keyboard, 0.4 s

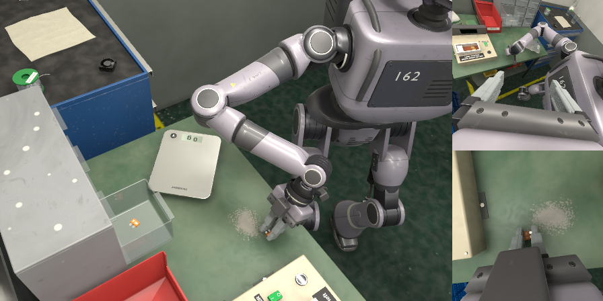R 154 894 465, -39 88 -26, -56 -1 83, 18. L 551 486 523, -79 59 16, 5 -21 98, 94. Camera 912, 4 78 62, 100 -5 0

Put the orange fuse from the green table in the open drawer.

R> r11 x6
